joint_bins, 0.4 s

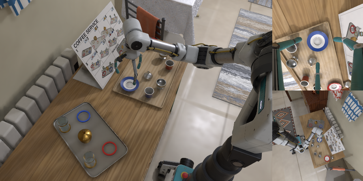R joints 30 31 -26 103 42 -115 82, 548 -284 106, 0 0 -100, 65 -76 0, 117, tips 0 -65 199, 56 33 199, -56 33 200. Torso joints 413. Base. Camera 263 473 1049, 18 -57 -80, -93 -37 5

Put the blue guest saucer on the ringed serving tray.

131 129 130 133 131 122 131 170 128 128 128 128 128 128 128 128 128 109 128 128 128
